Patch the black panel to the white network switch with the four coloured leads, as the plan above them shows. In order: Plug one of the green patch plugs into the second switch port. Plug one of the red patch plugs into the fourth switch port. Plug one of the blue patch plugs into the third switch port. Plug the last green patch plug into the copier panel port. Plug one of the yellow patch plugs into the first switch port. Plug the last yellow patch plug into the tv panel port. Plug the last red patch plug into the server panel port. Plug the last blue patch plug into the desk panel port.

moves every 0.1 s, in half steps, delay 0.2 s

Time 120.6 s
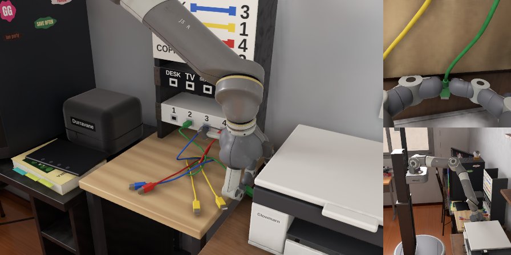C526 R528622425512597520551476583007t500482658i530594677m500512660r470594677e441497428

hold
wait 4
R498496498
R496490497
R497482495
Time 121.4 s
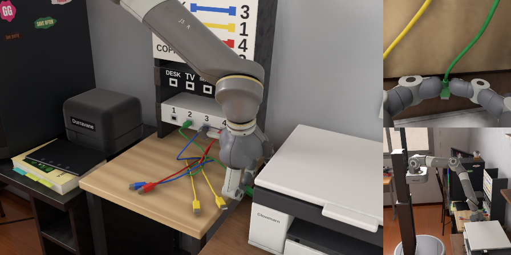C526 R528622425512597520551476583007t500482658i530594676m500512660r470594677e441497428

R495476491496498499500
R488468486490496498500
R482462485486496498500
R486464487486496498500t500507497i500501500m500489494r500501500
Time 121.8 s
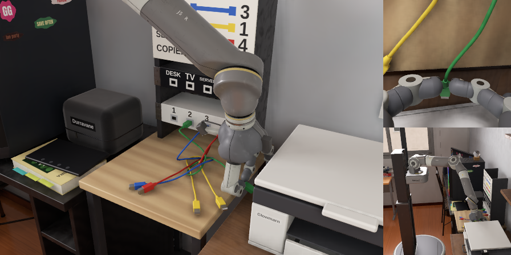C526 R527618423512597519550478584007t500482658i530594676m500512660r470594677e441494429

R490474490488496498500t500508496m500487493
R495486493t500507496i500499500m500488493r500499500
R496496497498500500500t500506496i500499500m500490494r500499500
hold
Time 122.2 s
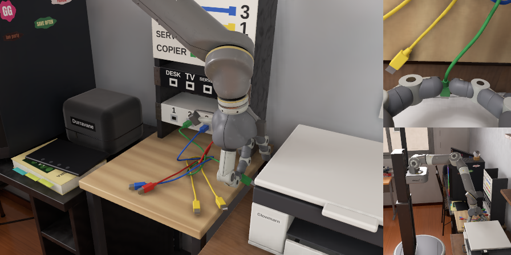C526 R524611421514598510547484587007t500482658i530595676m500512661r470595677e436488435

Ri500501500
hold
hold
R498492500498496500500
R496482501494490497500
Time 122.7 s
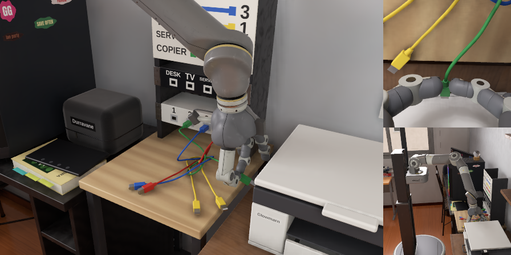C526 R524611420514599510547484587007t500482658i530594676m500512661r470594677e435488436

R491470503493482493500e473482526
R485458504491474490500
R483448505490466488500
R482444509488460486500m500489493r500501500
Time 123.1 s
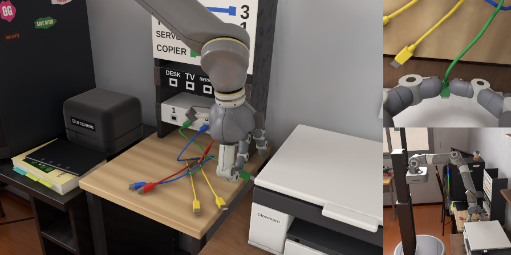C526 R523607421516598508540486591007t500482658i530594676m500512661r470594677e432485439

R480448513490454486500t500508496m500487492
R479454519494452487500t500509495m500485491
R480460521496450487500t500510494m500483489
R480462521498450488500t500511493m500481488
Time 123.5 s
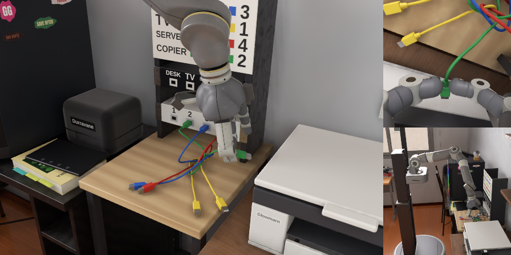C526 R519596423524597507510490599007t500482658i530594676m500512661r470595676e423476445

R480464525502448490500t500513492m500480486e482462499
R479464527502446490500e487466496
R483468528502446488500e491470492
R485470530504448489500e498474489
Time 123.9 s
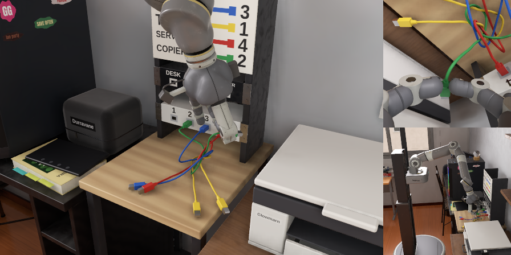C526 R515587428529594516471492595007t500482658i530594676m500512661r470595677e418466446

R486474532506448491500e502480488
R488476534506446491500
R494482537506452491500
R498484538505462493500
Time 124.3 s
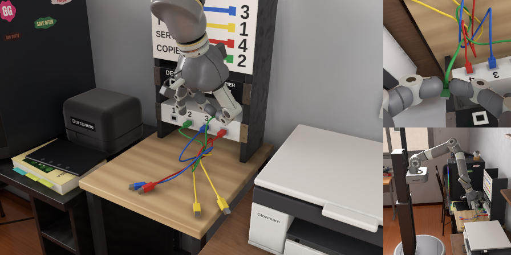C526 R511580435528591530435495576007t500483658i530594676m500512661r470595677e417460444

R503490533503476496500
R506496527502488498500
R507500519
R506498513500498500500
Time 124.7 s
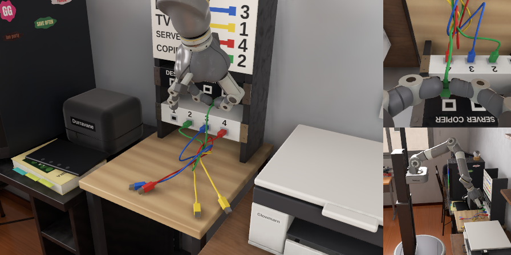C526 R510577443522589540415497553007t500483658i530594676m500512661r470595677e418459442

R503498507
R500500502
hold
hold
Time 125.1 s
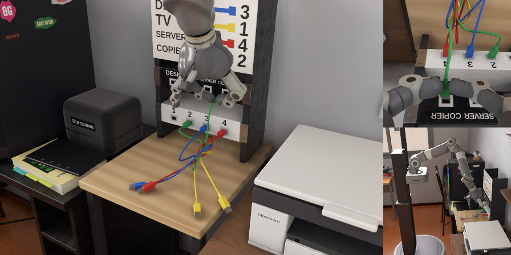C526 R512577446521589541414497551007t500483658i530594676m500512661r470595677e418460442

hold
hold
R501498504498498502500
R503498507
R505498509498498502500
